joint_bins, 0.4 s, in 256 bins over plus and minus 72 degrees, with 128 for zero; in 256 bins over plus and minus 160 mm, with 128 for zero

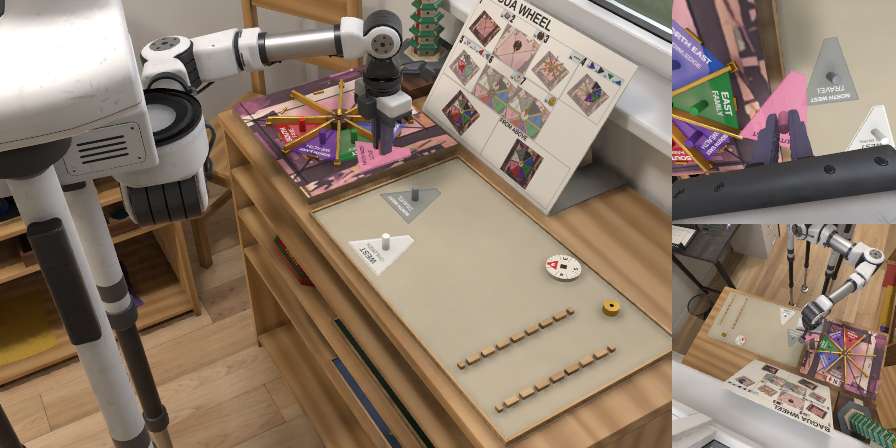R joints -87 85 85 107 93 97 -37, 642 268 99, -1 0 -100, 30 -95 0, 13. Torso joints 610. Base. Camera 243 -871 939, 19 74 -65, 96 -29 -4

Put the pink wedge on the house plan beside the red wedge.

116 129 127 111 128 128 181 0 125 128 128 128
